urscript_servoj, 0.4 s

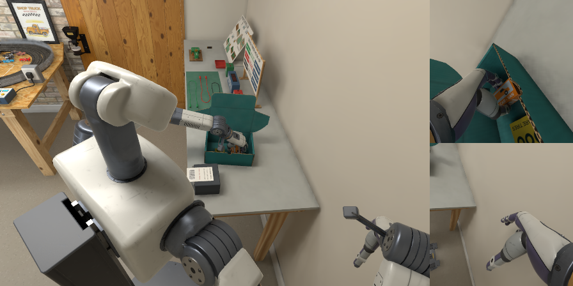R joints -15 65 53 123 77 -97 12, 384 -477 326, 0 0 -100, 100 0 0, 96, tips 15 -12 123, 23 106 124, 6 106 125, -10 40 66, -21 39 60. L joints 64 32 -86 78 54 -39 2, 656 115 26, 20 16 -97, -64 77 0, 40, tips 15 -18 125, 24 -72 126, 6 -72 125, -10 -43 56, -22 -42 51. Torso joints 781. Base. Camera -76 -330 915, 55 44 -71, 67 -74 5
servoj([-0.2666, 1.1396, 0.9317, 2.1453, 1.3385, -1.6885, 0.2150]) # right
rq_move(0) # right
set_thumb([0.015, -0.012, 0.123]) # right
set_index([0.023, 0.106, 0.124]) # right
set_middle([0.006, 0.106, 0.125]) # right
set_ring([-0.010, 0.040, 0.066]) # right
set_little([-0.021, 0.039, 0.060]) # right
servoj([1.1209, 0.5585, -1.5031, 1.3599, 0.9420, -0.6745, 0.0348]) # left
rq_move(150) # left
set_thumb([0.015, -0.018, 0.125]) # left
set_index([0.024, -0.072, 0.126]) # left
set_middle([0.006, -0.072, 0.125]) # left
set_ring([-0.010, -0.043, 0.056]) # left
set_little([-0.022, -0.042, 0.051]) # left
set_torso([0.781])
set_base([0.000, 0.000, 0.0000])

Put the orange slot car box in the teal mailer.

set_ring([-0.010, 0.041, 0.066]) # right
servoj([1.1180, 0.5575, -1.5029, 1.3580, 0.9383, -0.6717, 0.0356]) # left
rq_move(111) # left
set_thumb([0.016, -0.009, 0.125]) # left
set_index([0.024, -0.082, 0.126]) # left
set_middle([0.006, -0.082, 0.126]) # left
set_ring([-0.011, -0.043, 0.057]) # left
set_little([-0.021, -0.041, 0.052]) # left
set_base([0.000, 0.000, 0.0001])
